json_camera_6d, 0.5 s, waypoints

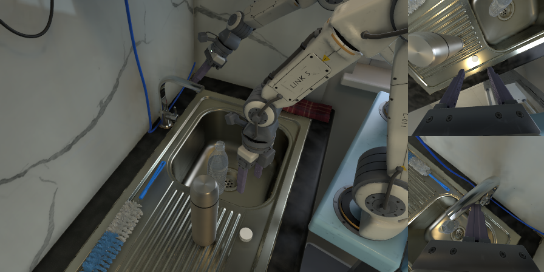R -37 -183 1041, -61 64 47, -22 -70 68, 0. L 113 110 753, -1 69 72, 72 -50 49, 55. Camera 864, 0 -70 -72
{"right": {"position": [-0.037, -0.183, 1.041], "rotation": [-0.763, -0.313, -0.565, -0.215, -0.701, 0.679], "gripper": 0.000}, "left": {"position": [0.113, 0.110, 0.753], "rotation": [-0.696, -0.521, 0.495, 0.718, -0.497, 0.487], "gripper": 0.055}}

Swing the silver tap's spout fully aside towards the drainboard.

{"right": {"position": [-0.088, -0.134, 0.994], "rotation": [-0.754, -0.325, -0.571, -0.212, -0.703, 0.679], "gripper": 0.000}, "left": {"position": [0.114, 0.178, 0.820], "rotation": [-0.696, -0.522, 0.493, 0.718, -0.497, 0.487], "gripper": 0.055}}
